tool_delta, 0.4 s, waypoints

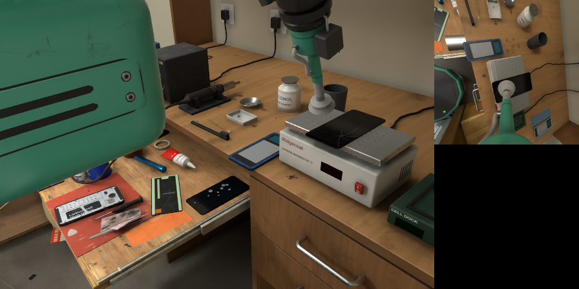R 164 258 559, 27 91 31, 79 -39 47, 40. Camera 527, -3 50 86, 100 7 0

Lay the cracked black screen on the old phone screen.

R479544530544481528500
